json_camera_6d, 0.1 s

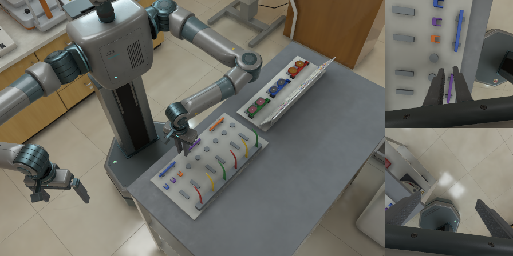R -420 235 1159, 7 57 82, -100 -1 9, 128. L -38 99 1470, 6 57 82, -88 -36 32, 20. Base. Camera 1316, -7 -58 -81
{"right": {"position": [-0.420, 0.235, 1.159], "rotation": [-0.062, 0.818, -0.571, -0.996, -0.011, 0.093], "gripper": 0.128}, "left": {"position": [-0.038, 0.099, 1.470], "rotation": [-0.473, 0.738, -0.481, -0.879, -0.356, 0.317], "gripper": 0.020}, "base": [0.000, 0.000, 0.000]}

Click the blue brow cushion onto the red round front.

{"right": {"position": [-0.420, 0.235, 1.159], "rotation": [-0.062, 0.819, -0.571, -0.996, -0.010, 0.094], "gripper": 0.128}, "left": {"position": [-0.086, 0.132, 1.453], "rotation": [-0.649, 0.642, -0.408, -0.758, -0.502, 0.416], "gripper": 0.020}, "base": [0.000, 0.000, 0.000]}
